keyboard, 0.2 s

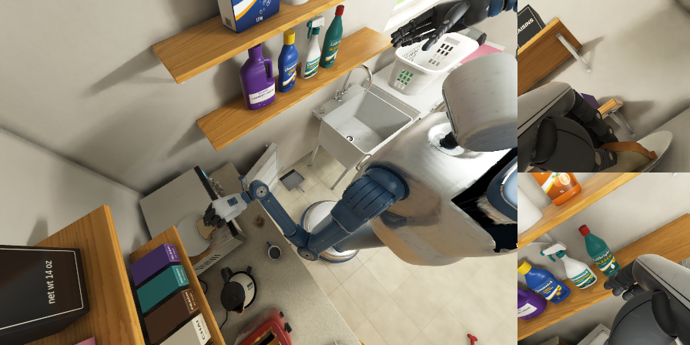R 543 423 748, -81 51 -28, -18 24 95, 136, tips 21 -16 175, 30 149 177, 6 149 178, -18 150 173, -40 147 146. L -313 803 158, -67 61 -43, 51 80 33, 0, tips 21 -55 177, 34 -74 179, 9 -73 179, -14 -59 85, -31 -57 77. Camera 2054, -9 89 44, 100 10 0

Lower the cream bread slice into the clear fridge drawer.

L> a2 r21 s1 i2 l3
